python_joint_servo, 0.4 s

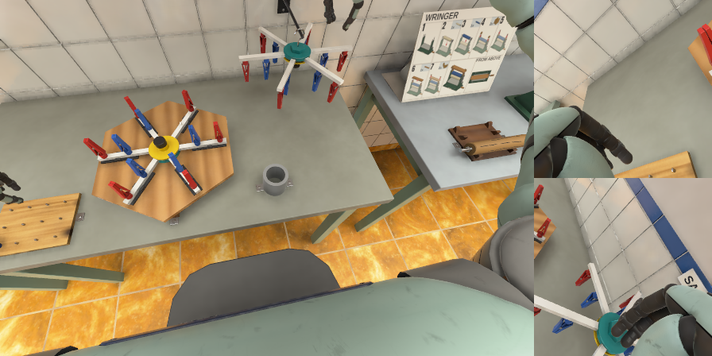R joints 78 69 -47 85 117 -86 24, 580 -265 352, 0 0 -100, 82 57 0, 26, tips 13 20 105, 18 59 105, 3 59 105. L joints -15 85 10 122 70 -75 84, 391 471 165, 1 0 -100, -90 -44 -1, 12, tips 12 -22 104, 13 -57 106, 6 -36 62. Torso joints 280. Base. Camera 105 -13 589, 47 -11 -88, -19 -98 2
right.servo_j([1.356, 1.197, -0.814, 1.476, 2.038, -1.497, 0.413])
right.gripper.move(0.026)
right.move_thumb(0.013, 0.020, 0.105)
right.move_index(0.018, 0.059, 0.105)
right.move_middle(0.003, 0.059, 0.105)
left.servo_j([-0.257, 1.485, 0.177, 2.128, 1.228, -1.313, 1.460])
left.gripper.move(0.012)
left.move_thumb(0.012, -0.022, 0.104)
left.move_index(0.013, -0.057, 0.106)
left.move_middle(0.006, -0.036, 0.062)
torso.move(0.280)
base.move(0.000, 0.000, 0.000)

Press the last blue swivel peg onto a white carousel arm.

right.servo_j([1.359, 1.195, -0.814, 1.474, 2.038, -1.499, 0.413])
left.servo_j([-0.538, 1.354, 0.439, 1.847, 1.451, -0.968, 0.602])
left.gripper.move(0.013)
left.move_index(0.012, -0.057, 0.106)
torso.move(0.279)
